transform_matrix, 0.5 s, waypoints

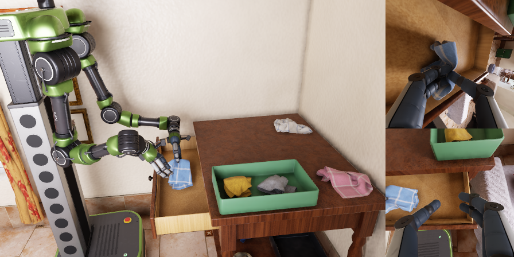R 427 -297 874, 57 -3 -82, -4 -100 1, 34, tips 0 -26 145, 12 25 147, -12 25 146. L 489 -27 744, 1 -68 -74, -12 -73 67, 0, tips 0 5 141, 12 -6 145, -12 -5 144. Base. Camera 409 -1308 1542, 12 89 -43, 99 -16 -5
right matrix: 0.821 -0.037 0.569 0.427 -0.026 -0.999 -0.026 -0.297 0.570 0.007 -0.822 0.874; gripper: 0.034; thumb: 0.000 -0.026 0.145; index: 0.012 0.025 0.147; middle: -0.012 0.025 0.146
left matrix: 0.993 -0.118 0.006 0.489 -0.083 -0.732 -0.676 -0.027 0.084 0.671 -0.737 0.744; gripper: 0.000; thumb: 0.000 0.005 0.141; index: 0.012 -0.006 0.145; middle: -0.012 -0.005 0.144
base: 0.000 0.000 0.000

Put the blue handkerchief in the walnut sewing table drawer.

right matrix: 0.821 -0.037 0.569 0.427 -0.026 -0.999 -0.026 -0.297 0.570 0.006 -0.822 0.874
left matrix: 0.995 -0.093 -0.020 0.494 -0.083 -0.737 -0.671 0.036 0.048 0.670 -0.741 0.683; thumb: 0.000 -0.016 0.127; index: 0.012 0.013 0.135; middle: -0.012 0.013 0.134
